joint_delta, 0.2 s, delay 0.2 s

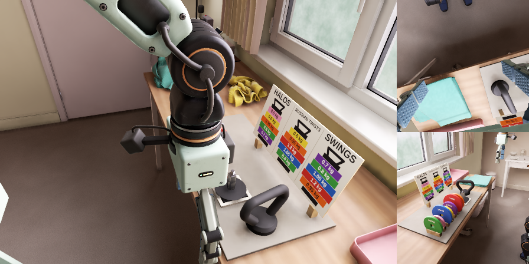R joints 1 17 -2 120 1 44 -3, 432 -19 1028, 0 0 -100, 0 100 0, 138. Torso joints 427. Base. Camera 353 -293 1421, 23 77 -59, 96 -28 2

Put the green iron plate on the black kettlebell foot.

R497504500496498501504500 B507506500
